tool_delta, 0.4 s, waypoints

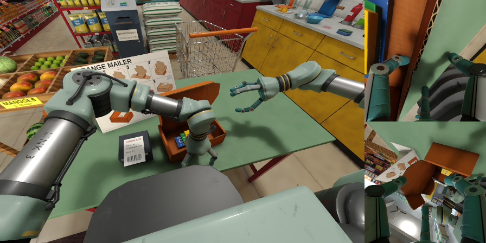R 221 369 434, -88 47 7, -8 0 -100, 88, tips 0 -52 147, 46 26 147, -45 26 146. L 58 525 232, 4 99 -14, 96 -7 -27, 93, tips 0 60 146, 40 -21 146, -51 -30 146. Base. Camera 549, 0 77 64, 100 0 0

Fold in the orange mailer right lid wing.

R500499501500500500501t500501500i500500500m501500500 L498497508499497501519t500499500i523483499m500500500 B500500500
